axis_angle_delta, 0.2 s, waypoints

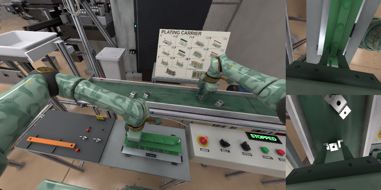R 625 -257 920, 0 0 -100, -99 -12 0, 45. L 341 71 882, 0 0 -100, -100 -1 0, 26. Base. Head 9 46. Camera 147 13 1373, 69 11 -72, 16 -99 0

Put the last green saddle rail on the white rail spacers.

right position: -0.1 0.0 -0.5; rotation: 0.11 -0.70 -0.71 0.1
left position: 0.0 0.0 0.0; rotation: -0.01 1.00 -0.07 0.1; gripper: 3.9
base: 0.0 0.0 0.0
